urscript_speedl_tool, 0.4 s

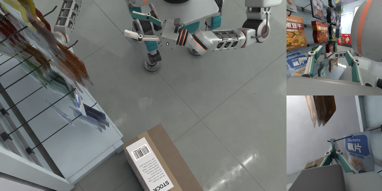R -283 1100 483, 35 -18 -92, -93 5 -37, 2. L -47 968 684, -96 -6 27, 25 19 95, 90. Camera 1798, -1 93 38, 100 1 0

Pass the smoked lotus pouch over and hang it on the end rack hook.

speedl(in_tool([-0.002, 0.048, 0.016, -0.11, 0.00, -0.08]), a=5) # right
rq_move(251) # right
speedl(in_tool([0.000, 0.000, 0.000, 0.00, 0.00, 0.00]), a=5) # left
rq_move(96) # left
